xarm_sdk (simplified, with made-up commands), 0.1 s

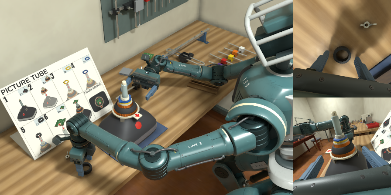R 535 91 927, 1 100 -9, 100 -1 0, 106. L 580 403 787, 1 1 -100, 24 -97 -1, 69. Base. Camera -1 1006 1759, 36 -69 -63, -89 -46 -1
right.set_servo_cartesian([535.1, 90.7, 926.5, 177.3, -84.8, 92.1])
right.set_gripper_position(820)
left.set_servo_cartesian([580.2, 403.4, 787.1, -179.7, -0.5, 13.8])
left.set_gripper_position(537)
base.move(0.0, 0.0, 0.0)

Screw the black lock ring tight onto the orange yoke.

right.set_servo_cartesian([535.1, 90.8, 926.4, 177.3, -84.8, 92.0])
left.set_servo_cartesian([580.2, 403.4, 776.1, -179.7, -0.6, 13.8])
base.move(-0.1, -0.2, 0.0)
